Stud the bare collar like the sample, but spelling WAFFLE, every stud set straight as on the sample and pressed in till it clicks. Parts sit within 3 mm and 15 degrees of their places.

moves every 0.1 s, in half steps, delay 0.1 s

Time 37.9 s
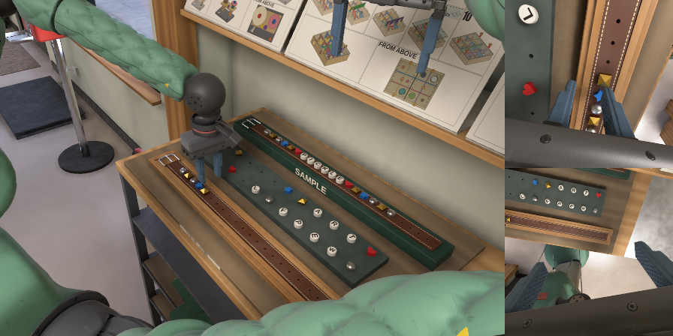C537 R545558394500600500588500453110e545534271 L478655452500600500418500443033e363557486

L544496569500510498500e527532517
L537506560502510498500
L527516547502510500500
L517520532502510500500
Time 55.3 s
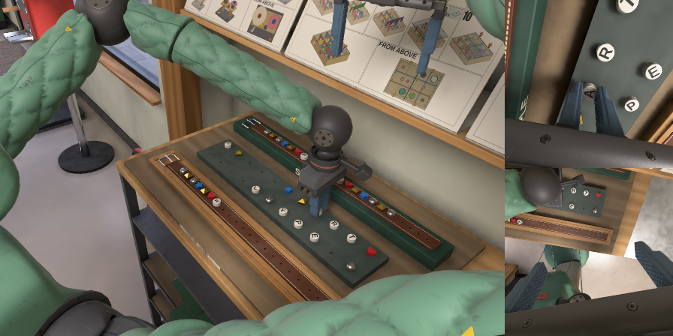C537 R545558394500600500588500453110e545534271 L539661428500600500430500428017e425564467

L470462500500502500500e480484503
L446468501500506500500e463480511
L424474503500506500500e446482522
L404486503500506500500e433486529
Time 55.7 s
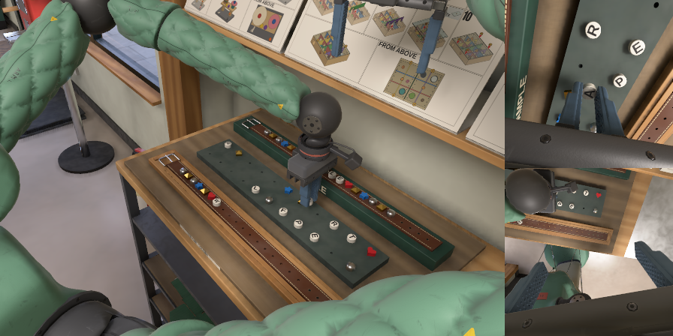C537 R545558394500600500588500453110e545534271 L531654429500600500428501430017e418559468

L391494503500506500500e425486531
L385496504500506500500e420486531
L389498503498506502500e421490529
L393498503498506502500
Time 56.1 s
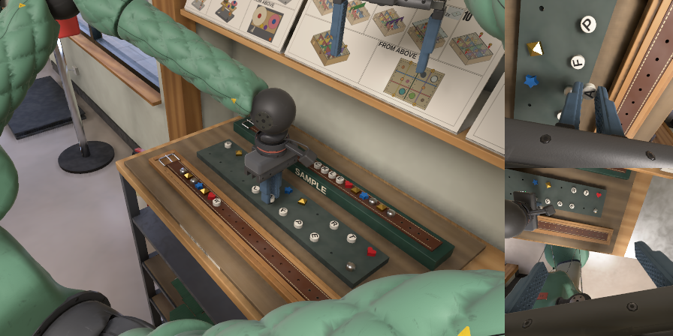C537 R545558394500600500588500453110e545534271 L509653430501600501425501434017e401554474

L401500502500506502500
L417500501500506502500
L436504501
L456506502500504500500e475506510
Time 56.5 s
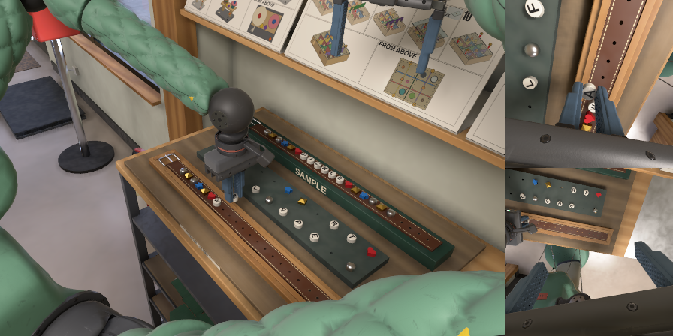C537 R545558394500600500588500453110e545534271 L490653430500600500422500437017e384552478

L474506500500504500500e489504506
L488502500
hold
hold
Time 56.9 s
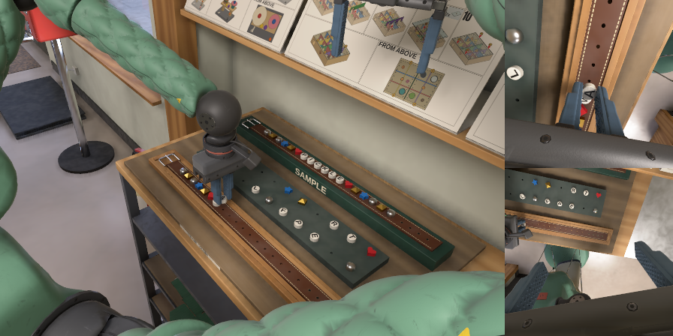C537 R545558394500600500588500453110e545534271 L485655431500600500421500438017e379552479

hold
L496508499
L496518499
L498520498
L498518498
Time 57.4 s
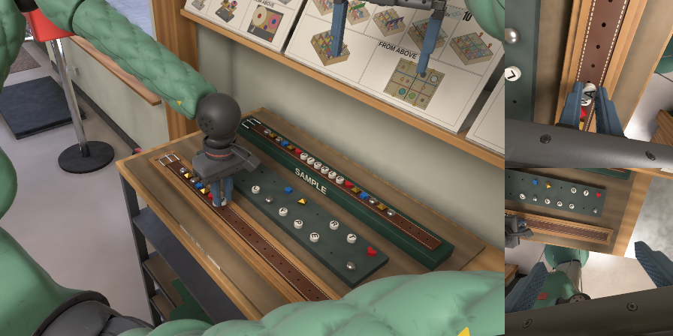C537 R545558394500600500588500453110e545534271 L485657431500600500421500438017e380553480

L498516498
L496514499
L496510501
L498508500
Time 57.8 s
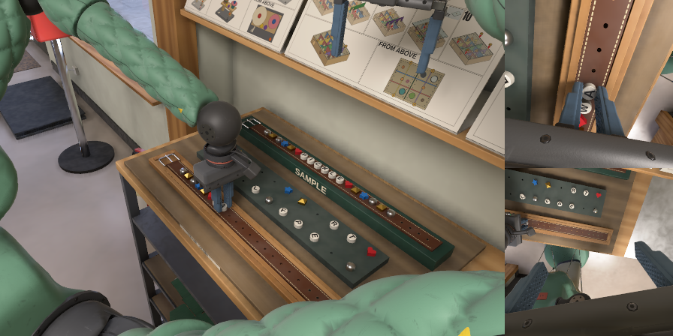C537 R545558394500600500588500453110e545534271 L485661431500600500421500438017e381554481

L498510498
L498514498
hold
hold
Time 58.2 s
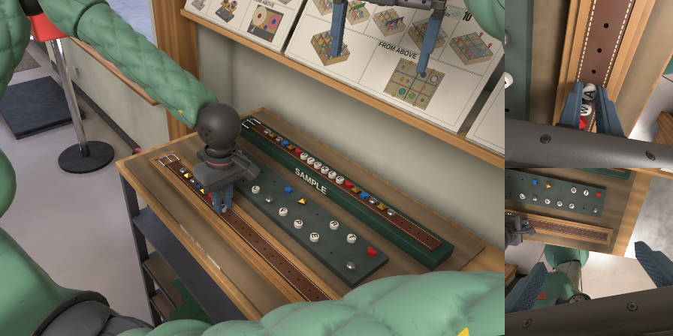C537 R545558394500600500588500453110e545534271 L485662431500600500421500438017e382555481

L498504498
L498498498500500500516
hold
hold
